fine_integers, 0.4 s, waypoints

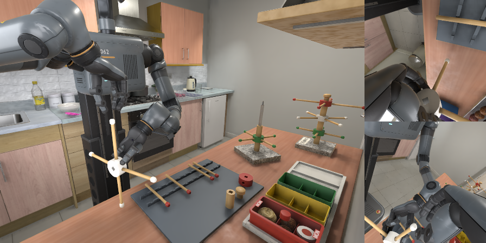R 393 -206 362, 0 0 -100, -17 99 0, 22, tips 17 27 123, 25 66 125, 6 66 124, -13 40 66. L 388 -199 169, 37 -89 -25, 70 10 70, 46, tips 18 -11 124, 26 -73 124, 6 -73 125, -14 -43 56. Base. Camera 872 -457 474, -62 72 -30, 76 65 0
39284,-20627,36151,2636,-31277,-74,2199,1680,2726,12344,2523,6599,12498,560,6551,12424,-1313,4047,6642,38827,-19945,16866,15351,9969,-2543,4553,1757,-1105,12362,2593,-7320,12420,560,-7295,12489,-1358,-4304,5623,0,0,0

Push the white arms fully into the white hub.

39284,-20627,36151,2604,-31269,-132,2210,1667,2677,12363,2513,6517,12499,560,6557,12421,-1335,4062,6589,38827,-19945,16666,15345,9965,-2539,3109,2057,-5605,11062,2493,-5317,11830,460,-5343,11749,-1350,-4313,5624,0,0,1
